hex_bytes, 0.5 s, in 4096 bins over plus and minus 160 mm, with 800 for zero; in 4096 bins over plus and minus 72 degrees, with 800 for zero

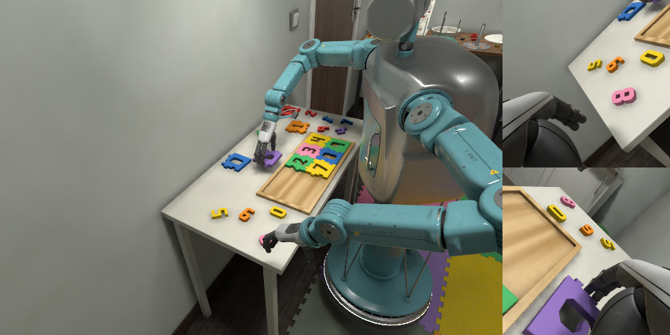R 15 718 1016, -1 100 -1, -53 -2 -85, 84, tips 15 -2 124, 21 97 125, 4 97 125. L 56 662 490, 0 100 -1, 84 0 -54, 96, tips 15 12 123, 21 -106 124, 4 -106 125. Base. Camera 766, -4 61 79, 100 7 0

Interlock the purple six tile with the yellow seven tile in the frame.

CE88C27458008008004A28008008008008008008007E77FF800800800800800800000800800800800800800800800800800800800
